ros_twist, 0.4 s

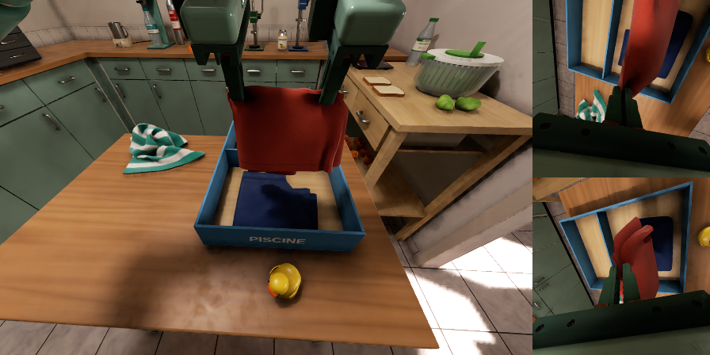R 516 -74 294, 32 0 -95, -95 -1 -32, 7. L 521 65 294, 32 0 -95, -95 2 -32, 3. Base. Head 3 46. Camera 229 4 398, 70 4 -72, 5 -100 0

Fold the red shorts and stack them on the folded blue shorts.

right_twist: {linear: {x: 0.137, y: 0.011, z: 0.001}, angular: {x: 0.01, y: -0.18, z: 0.01}}
right_gripper: {position: 0.004}
left_twist: {linear: {x: 0.138, y: 0.007, z: 0.001}, angular: {x: -0.01, y: -0.16, z: 0.01}}
left_gripper: {position: 0.000}
cmd_vel: {linear: {x: 0.000, y: 0.000}, angular: {z: 0.000}}
head: {pan: 0.00, tilt: 0.00}
